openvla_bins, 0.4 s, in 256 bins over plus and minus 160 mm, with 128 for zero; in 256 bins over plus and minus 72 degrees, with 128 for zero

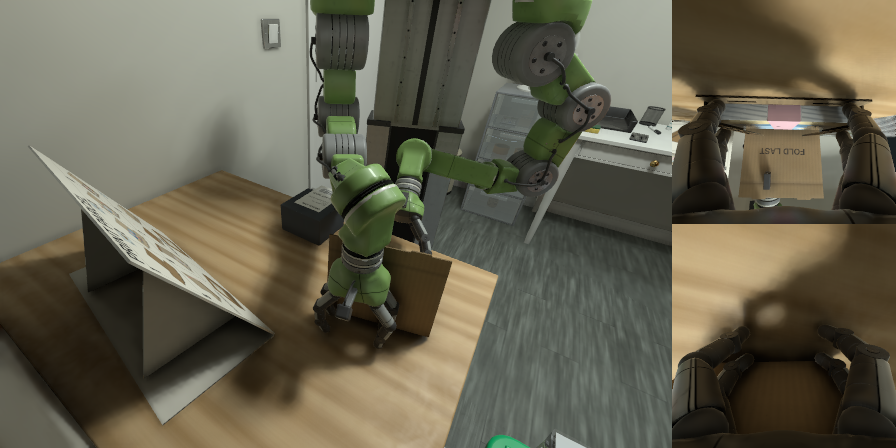R 32 176 544, -4 82 57, -95 -20 24, 75, tips 18 -46 147, 18 46 147, -18 46 146, -18 -46 146. L 123 71 683, -26 93 -27, 95 20 -23, 126, tips 18 74 147, 18 -74 147, -18 -74 147, -18 74 146. Base. Camera 468, 3 -82 -56

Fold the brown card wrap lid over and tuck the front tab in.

129 121 128 130 120 128 152 128 128 128 128 128 128 128 128 128 128 128 128 128 128 128 128 128 128 255 128 128 128 128 128 128 128 128 128 128 128 128 128 128 128
